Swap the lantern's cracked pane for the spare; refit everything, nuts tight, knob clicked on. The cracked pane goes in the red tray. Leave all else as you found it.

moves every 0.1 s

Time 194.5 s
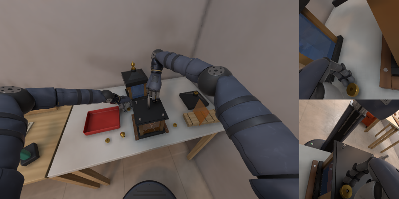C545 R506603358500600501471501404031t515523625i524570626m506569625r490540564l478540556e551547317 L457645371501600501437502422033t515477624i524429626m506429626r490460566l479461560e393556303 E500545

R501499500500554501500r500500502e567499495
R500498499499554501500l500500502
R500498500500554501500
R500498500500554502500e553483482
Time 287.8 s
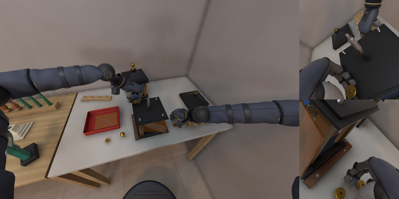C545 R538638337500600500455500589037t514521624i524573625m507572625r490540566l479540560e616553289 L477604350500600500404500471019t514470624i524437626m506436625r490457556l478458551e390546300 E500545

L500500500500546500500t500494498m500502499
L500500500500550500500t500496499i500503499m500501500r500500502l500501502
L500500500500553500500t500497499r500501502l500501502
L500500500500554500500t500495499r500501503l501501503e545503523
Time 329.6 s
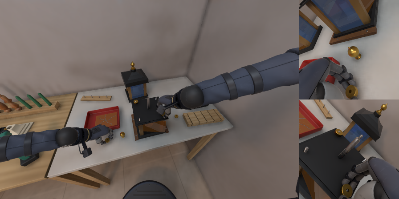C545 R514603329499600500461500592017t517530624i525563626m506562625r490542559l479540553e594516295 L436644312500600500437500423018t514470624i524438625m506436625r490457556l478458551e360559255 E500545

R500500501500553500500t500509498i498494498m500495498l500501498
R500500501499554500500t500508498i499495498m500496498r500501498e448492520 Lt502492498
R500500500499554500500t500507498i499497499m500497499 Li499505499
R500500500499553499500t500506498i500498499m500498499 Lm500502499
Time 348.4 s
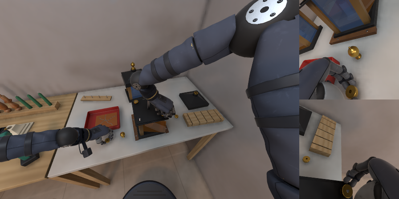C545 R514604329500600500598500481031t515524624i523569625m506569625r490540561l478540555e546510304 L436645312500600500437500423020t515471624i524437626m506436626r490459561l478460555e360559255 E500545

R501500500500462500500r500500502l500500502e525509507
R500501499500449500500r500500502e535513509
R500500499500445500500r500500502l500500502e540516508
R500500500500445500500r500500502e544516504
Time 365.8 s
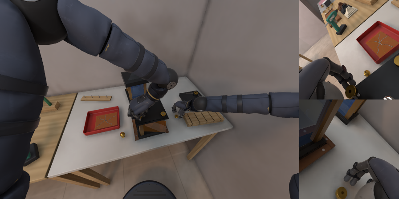C545 R543639354500600500455500589037t515521624i524573625m506573625r491540566l479539560e612551292 L485598322500600500598500519018t514470624i523437625m506436625r490457556l478458551e455503298 E500545

L500508499e505503501
L500505500
L500503500
hold
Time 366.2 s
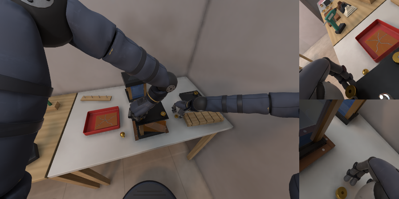C545 R543639354500600500455500589037t515521624i524573625m506573625r491540566l479539560e612551292 L485601322500600500598500519018t514470624i523437625m506436625r490457556l478458551e456504298 E500545

hold
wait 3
L499499500
hold
hold
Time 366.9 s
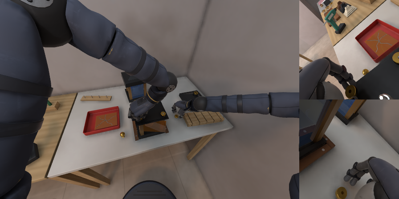C545 R543639354500600500455499589037t515521624i524573625m506573625r491540566l479539560e612550292 L485601322500600500598500519018t514470624i523437625m506436625r490457556l478458551e456504298 E500545

L499500500
hold
Lt502489497m500504499
L499504499
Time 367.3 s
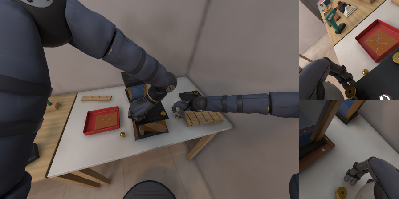C545 R543639354499600500455499589037t515521624i524573625m506573625r491540566l479539560e612550292 L485601322500600500598500519018t514470624i523438625m506436625r490457556l478458551e456504298 E500545

L499507499e505501500
L499505499
Lt502489497i499506498m500503499
Lt502490497m500502499
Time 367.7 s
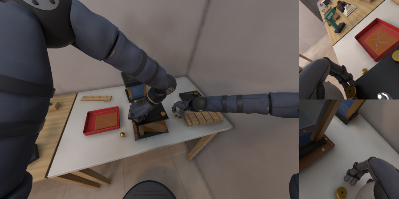C545 R543639354499600500455499589037t515521624i524573625m506573625r491540566l479539560e612551292 L485603321500600500598500519019t514471624i523438625m506436625r490457556l478458551e457504298 E500545

Lt502490498i499505499
L499500499500504500500
L499500499500522501500t502487496i499506498m500503499e485506508
L499500499500541501500t502488497i499505498m500502499e467515517
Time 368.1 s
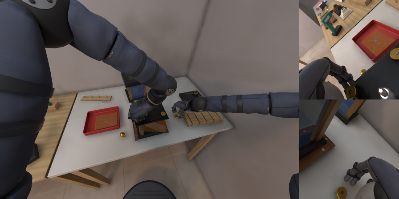C545 R543639354499600500455499589037t515521624i524573625m506573625r491540566l479539560e611551292 L484603321499600500600501506019t515471624i523438626m506437625r490457556l478458551e454505299 E500545

L499500500500551500500t500490498m500501500e460517517
L498500500500553499500e460515513
L499500500500553500500t500487496i499506498m500502499e456517512
L499500499500554500500t500487496e451523511
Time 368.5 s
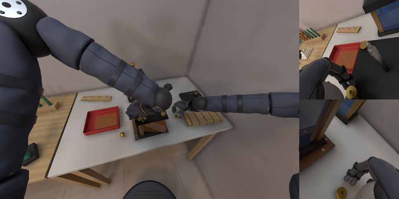C545 R543639354499600500455499589037t515521624i524573625m506573625r491540566l479539560e612551293 L485603322500600500577500436019t516471625i523438625m506437625r490457556l478458551e438512306 E500545

L499500500500554500500t499489497i500505499m500502500
L498500500500553500500t499488497i499507499
L498500500501553500500t499484496i499508498m500504499
L499500500500554500500t499486496
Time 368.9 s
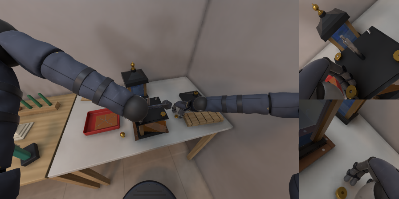C545 R543639354499600500455499589037t515521624i524573625m506573625r491540566l479539560e612551293 L485603321499600499520500402019t516471624i524437626m506436626r490457556l478458551e417516305 E500545

L498500501500554500500t499490497i499506498m500502499e444508479
L498500501500553499500t499493498i499505498m500501499
L498500500500547499500t498494499i499504499r500500501l501500501e464503479
L498500500500541499500t498495499m500501500r500501502l501501502
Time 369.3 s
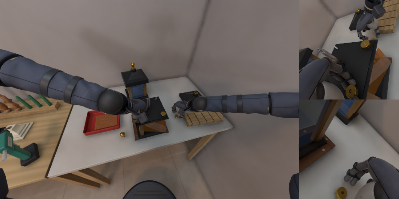C545 R543639354500600500455499589037t515521624i524573625m506573625r491540566l479539560e612551293 L485603321499600499440499420019t515470624i524437626m506436625r490457556l478458551e398519296 E500545

L499500500500536500500t498492498i499506498m500503499
L499500501500531499500i499507498
L499500502500527499500t499494498i499506498m500502499r500499499e497499496
L499500502500525499500e489518502
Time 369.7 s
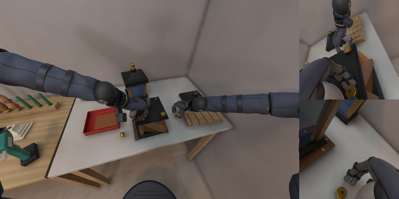C545 R543639354499600500455499589037t515521624i524573625m506573625r491540566l479539560e612551292 L485603321499600500413499451019t514470624i524437625m506435625r490458558l479459553e395516293 E500545

L499500502500524500500m500503499e480536506
L499500502500528500500t500490497i499507498m500504498l500500499e480552510
L499500501500534499500t501485496i499509498m500506498e486560512
L499499501500538499500t501484495i499510497m500507498r500500499l500499499e497558514
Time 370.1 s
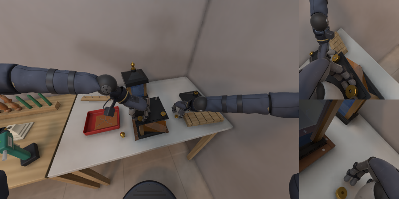C545 R543639354500600500455499589037t515521624i524573625m506573625r491540566l479539560e612551293 L485603321499600500400499495018t514470624i524437625m506436625r490457557l478459552e389535297 E500545

L499500501500544500500t501484495i498510497
L500500501500550500500t501487496i498509497m500506498
L500500501499553500500t501490497i498508497m500505498
L500500501499554500500t500491498i499507498m500504499l500500499e540512525
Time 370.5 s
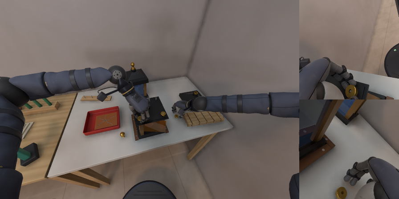C545 R543639354500600500455499589037t515521624i524573625m506573625r491540566l479539560e612550292 L484603321499600500420499560018t514469624i524437625m506435625r490457557l478458551e397549305 E500545

L500499501499554500500t500492498
L500499500500553500500t501490498i499508498e545498520
L500500500500553500500t501491498m500505498e544491516
L500499500500553501500t501492498i499506498m500503499
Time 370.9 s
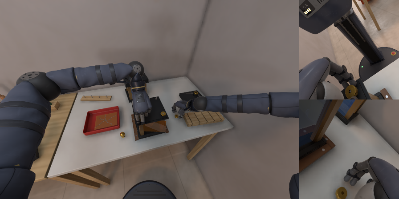C545 R543639354500600500455500589037t515521624i524573625m506573625r491540566l479539560e612550292 L485603321500600500486500599018t514470624i524438625m506435626r490457556l478458551e415549313 E500545

L501500500500553501500t501494498i499505498m500502499e541484509
L500500500500550500500t501495499i499503499m500501500l500500501e536471504
L500500500500533500500t500498500i500501500
L500500499500513501500t499500500i500499500m500499500l500500499
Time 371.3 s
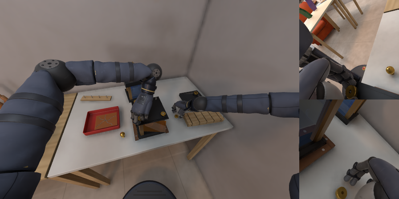C545 R543639354499600500455499589037t515521624i524573625m506573625r491540566l479539560e612550293 L485603322500600500550500587020t514471624i524437625m506435626r490457556l478458551e429542316 E500545

Lt499502500i500499500m500498500l500500499
Lt499503500i500497500m500496500
L500500500500500500500t500504500i500496500m500495500
Li500494500r500501504l501501503
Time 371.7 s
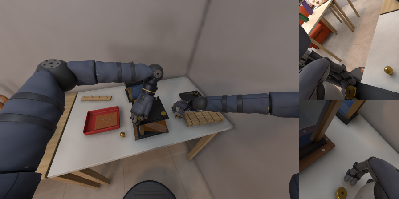C545 R543639354500600500455500589037t515521624i524573625m506573625r491540566l479539560e612550292 L485603321500600500552500586026t514474625i524434626m506432626r490457556l477458550e430542316 E500545

Lt501502500m500498500
Lr500503505l501502506
Lr500503504l500501503
L499500500500498500500i499500500r500502504l501502503
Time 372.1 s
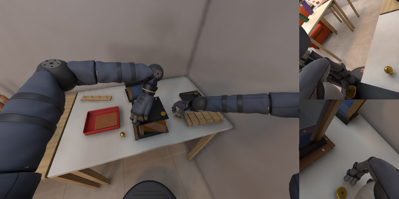C545 R543639354500600500455500589037t515521624i524573625m506573625r491540566l479539560e612550292 L485603321500600500552500586031t515476625i524430626m506430626r490460562l478460556e430542316 E500545

L500500499500481500500r500500502l501501503e489499498
L500500499500460500500r500500502l501500503
L499500500500449500500r500499501l500500502e466500493
L498500500500447499500r500499501
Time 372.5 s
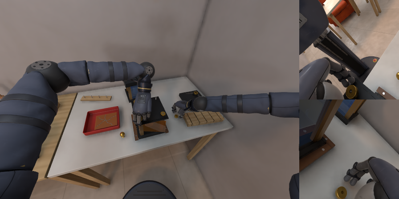C545 R543639354499600500455499589037t515521624i524573625m506573625r491540566l479539560e612550292 L485603321499600500516500599031t515476625i523430625m506430626r490461565l479461559e421542314 E500545

L499500500501447499500r500499501l500500501e457497486
L500499500500447499500
L500499500500446499500e457492479
L500499500500446499500
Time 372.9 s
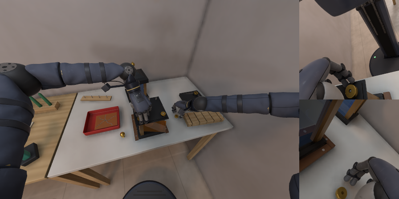C545 R543639354499600500455499589037t515521624i524573625m506573625r491540566l479539560e612550292 L485603321499600500435499576031t515476625i523430625m506430626r490460566l479461560e403540307 E500545

L500499500500447499500e464483475
L500499500500448499500
L500499499501453499500e483468477
L501499499501459499500
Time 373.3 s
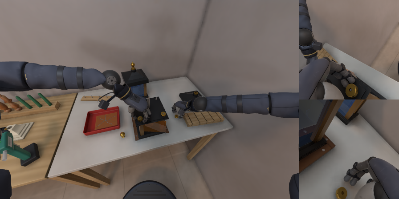C545 R543639354500600500455500589037t515521624i524573625m506573625r491540566l479539560e612551292 L485604321499600500401499512031t515476625i523430625m506430626r490460566l479461560e393531298 E500545

L501499500501464500500
L501499500500473500500e517457489
L500499499500483500500
L500500500500487500500e522467492
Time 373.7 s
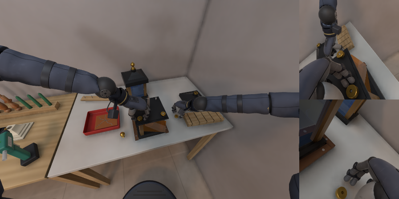C545 R543639354499600500455499589037t515521624i524573625m506573625r491540566l479539560e612550293 L485603322499600500404500472031t515476625i523430625m506430626r490460566l479461560e397514293 E500545

L500500500500488500500
L500500500500488500500e531466491
L500500499500488500500e525475493
L499500499500488500500e509490497
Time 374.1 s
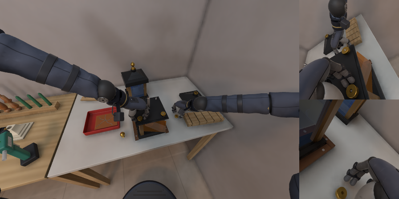C545 R543639354500600500455500589037t515521624i524573625m506573625r491540566l479539560e612550292 L485603322500600500410500457031t515476625i523430625m506430626r490460566l479461560e409501289 E500545

L500500499500488500500
L500500501500485500500
L499500501500474500500
L499499501500462500500e492523513
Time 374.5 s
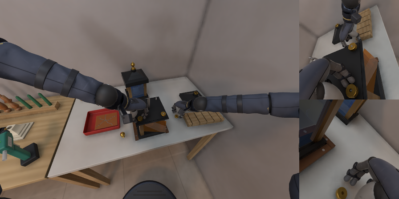C545 R543639354500600500455500589037t515521624i524573625m506573625r491540566l479539560e612551292 L485604321499600500425499434031t515476625i523430625m506430626r490460566l479461560e402509292 E500545

L501499500501454500500
L502499499501450500500e534500519
L502500500500448500500
L501501500500447500500e554493517
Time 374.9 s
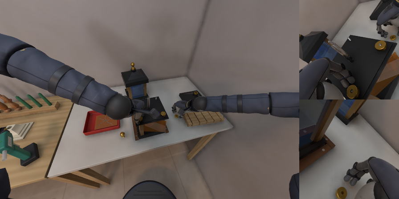C545 R543639354500600500455499589037t515521624i524573625m506573625r491540566l479539560e612550292 L485603322500600500486500401031t515476625i523430625m506430626r490460566l479461560e413511299 E500545

L500501500500446501500
L499500499500446501500
L500500499499447501500
L500501499499447500500
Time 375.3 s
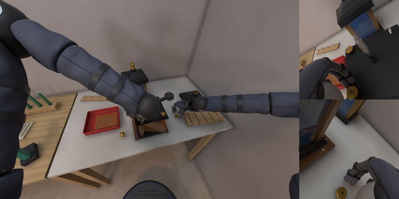C545 R543639354500600500455499589037t515521624i524573625m506573625r491540566l479539560e612550292 L484603322500600500560500420031t515476625i523430625m506430626r490460566l479461560e432512305 E500545

L500501499499447500500
L500501499500447501500t500498500i500502500m500502500
L500501498499453501500t500494500i500505500m500506500e527497498
L500501498499460501500i500505500e540470479
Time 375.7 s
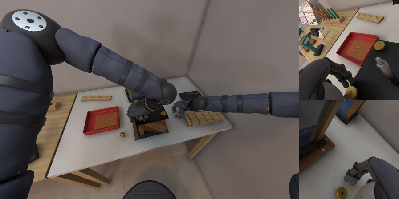C545 R543639354500600500455500589037t515521624i524573625m506573625r491540566l479539560e612550292 L484604321500600500598500483028t514475625i523432626m506432626r490460566l479461560e443515307 E500545

L500499500500464500500t501498499i500501499m500501499e548461469
L501498501501475500500t502484495i499506498m500505497r500500499l500500499e535475476
L500499502500489499500t504471489i499512496m499512494r500500497l501500497
Lt505460480i498519493m499518491
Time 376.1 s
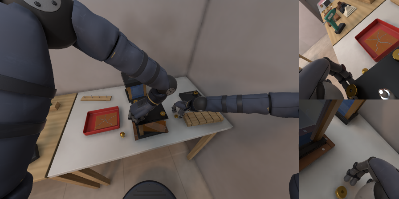C545 R543639354499600500455499589037t515521624i524573625m506573625r491540566l479539560e611551293 L485603322499600500598501519018t514469623i523435625m506436624r490460565l479461559e457505299 E500545

Lt508455473i497524490m499521489r500500497l501499497
L498500500500501500500t508456475i497521491m500519490r500500497l501500497
L498500500500516501500t508457477m500519491l500500498e490501503
L497500500500537501500t507462481i496518493m500517493r500500497l500500498e473509512
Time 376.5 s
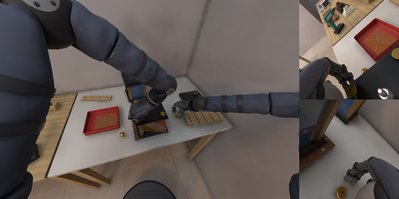C545 R543639354499600500455499589037t515521624i524573625m506573625r491540566l479539560e611550293 L485603321500600500599501511016t514468623i525438624m506438623r490460561l479461555e455505299 E500545

L497500501500550500500t506468486i496515495m499514495l500500498e461515517
L497500501500553499500t504475491i497511497m502508497r500499497l500499498e458515515
L498500501500554499500t501483494i499507498m502504498l500499498e455518513
L499500501500554500500t499488497i500505499m501501500r500499498e452522511
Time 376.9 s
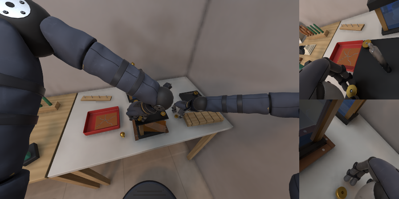C545 R543639354499600500455499589037t515521624i524573625m506573625r491540566l479539560e612551293 L485603321500600499586500449017t517470624i523437625m505439624r490459558l479460553e439512306 E500545

L499500502501554500500t498491498i500503499m501500500r499499498l500499499e451516504
L499500502501554500500t498492498m501500500l500499499
L499500501500554500500t500490497r499499499
L499500500500554500500t501486496i499504499m500502499r500498499e446504484
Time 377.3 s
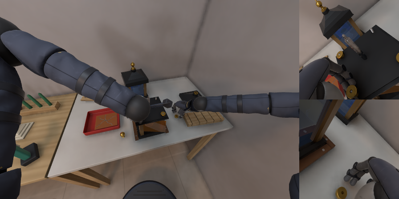C545 R543639354499600500455499589037t515521624i524573625m506573625r491540566l479539560e612551293 L485603321499600499526500403019t515471624i524437625m506437624r490458556l478459551e418516305 E500545

L499500501500554499500t501480494i499508498m500506498
L500500501500554499500t501476491i498511496m499509496r500499500e449508478
L500500500501549499500t501475491
L500500500501544499500i498512496m500510496e475498482
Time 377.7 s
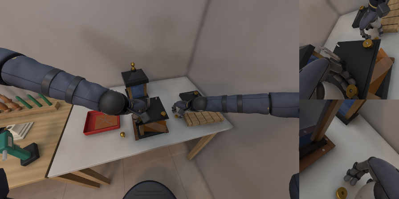C545 R543639354500600500455499589037t515521624i524573625m506573625r491540566l479539560e612550293 L485603321499600499445499417017t516469624i523436625m506438624r490457556l478459551e399519297 E500545

L500500500500540500500
L500500500500534500500t501475491i498513496
L500500500500528499500t501477491e499495496
L500500501500524499500t501479493i499511497m499509497e489513501
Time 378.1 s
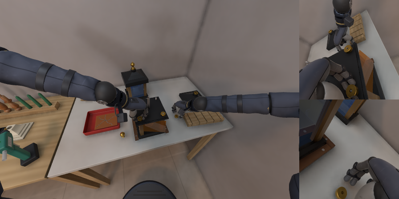C545 R543639354499600500455499589037t515521624i524573625m506573625r491540566l479539560e612551292 L484603321499600500411499454017t515469624i523436625m507437624r490457556l478459551e396515292 E500545

L500500501500523499500t500485495i499508498m499506498e482534506
L500500500500526499500t500487496i499507498m500505498e480549509
L500500500500532500500e484559512
L500500500500537500500e493560514
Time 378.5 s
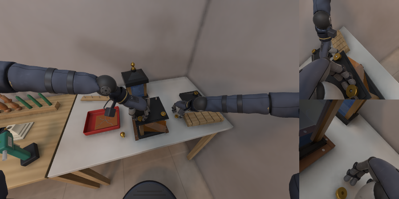C545 R543639354500600500455499589037t515521624i524573625m506573625r491540566l479539560e612550292 L485603321499600500400499491018t515469624i524436625m506437625r490457556l478459551e389533296 E500545

L500500500500542500500t500488496i499507498m500505498
L500500500500548500500t500485496i499508498m499507498
L500500500500552500500
L500500500500553500500
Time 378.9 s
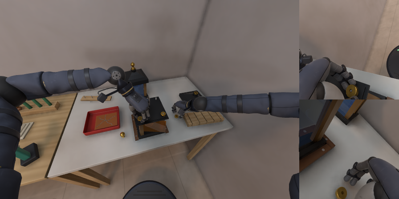C545 R543639354500600500455499589037t515521624i524573625m506573625r491540566l479539560e612551292 L485603321500600500417500555018t515469624i524436625m506437625r490457556l478459551e396548304 E500545

L500500499500553500500t500487496i499507498m500506498e541508523
L500500499500554500500t500489497i499506498m501505498
L500500499500554501500t500490497e544494517
L499500499500553501500m500504498e544490514
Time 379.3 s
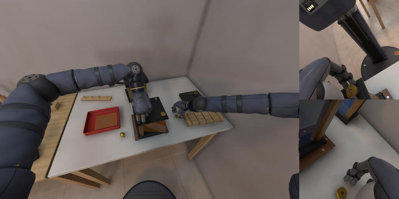C545 R543639354500600500455500589037t515521624i524573625m506573625r491540566l479539560e612551292 L485604321501600500471500596018t514470624i524437625m506437625r490457556l478459551e414551313 E500545

L499500500501553501500t501489497i499505499e540489510
L499500500501553501500t501493498i499503499m500502499e537481506
L499500500500539501500t500497499i500501500m500501500e526478502
L499500500500518501500t500501500i500501500m501500500
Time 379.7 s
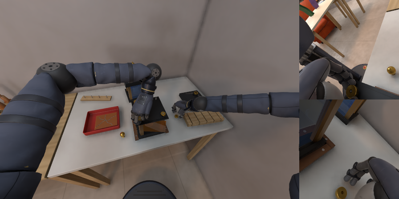C545 R543639354499600500455499589037t515521624i524573625m506573625r491540566l479539560e612550292 L485603321500600500548500588019t514471624i524436625m506437625r490457556l478459551e428543316 E500545

L499501500t500501500i500499500m500499500
Lt500502500i500497500m500497500
Lt500503500i500496500m500496500
L500500500500500500500t500503500m500496500
